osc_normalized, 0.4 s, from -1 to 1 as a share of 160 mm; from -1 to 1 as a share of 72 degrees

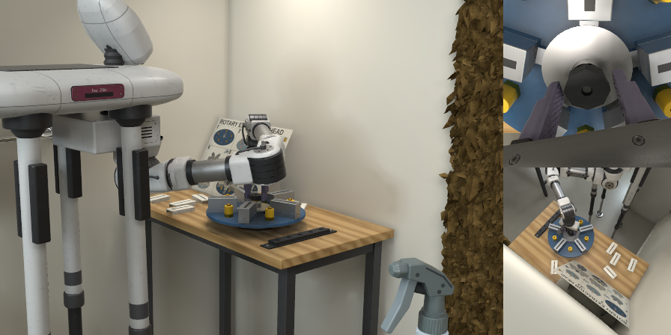R 648 -47 94, 0 1 -100, 15 -99 -1, 52. Base. Camera -824 -1472 595, 70 69 -20, 70 -71 1

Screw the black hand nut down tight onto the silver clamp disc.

[-0.004, -0.001, 0.003, -0.005, -0.006, 0.128, 0.06, 0.000, 0.000, 0.000]
